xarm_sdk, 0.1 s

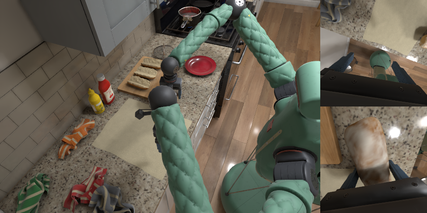R 681 -58 517, 0 0 -100, -99 -13 0, 80. L 578 302 695, 0 0 -100, 0 -100 0, 110. Base. Camera 411 681 1366, 27 -58 -76, -94 -33 -8
right.set_servo_cartesian([681.1, -58.1, 516.9, 179.9, 0.0, -82.5])
right.set_gripper_position(618)
left.set_servo_cartesian([578.5, 301.9, 695.4, -180.0, 0.1, 0.0])
left.set_gripper_position(850)
base.move(0.0, 0.0, 0.0)

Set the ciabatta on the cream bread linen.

right.set_servo_cartesian([704.3, -21.3, 518.3, 180.3, 0.2, -84.5])
right.set_gripper_position(604)
left.set_servo_cartesian([578.9, 301.8, 695.1, -180.0, 0.1, 0.0])
